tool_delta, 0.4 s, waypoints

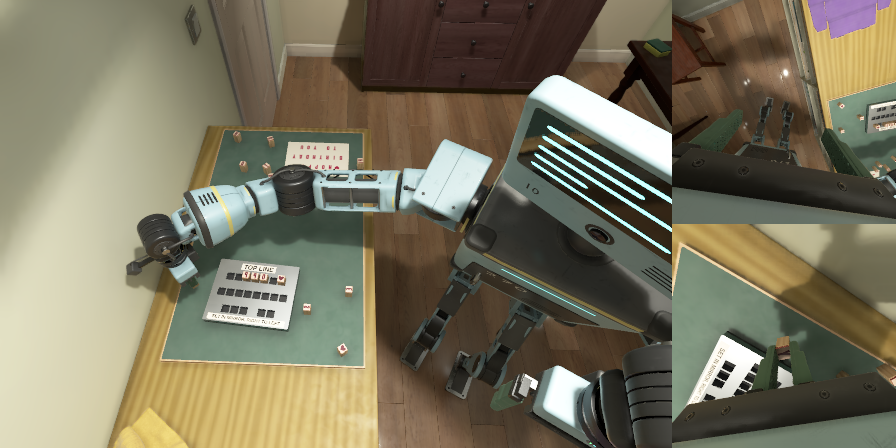R -372 877 399, -1 100 -1, -65 0 76, 17. L 251 503 34, 0 100 0, -84 0 54, 110. Base. Camera 949, 0 84 54, 100 0 0

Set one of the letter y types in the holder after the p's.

R434465472501500563483 L499500500 B500500500
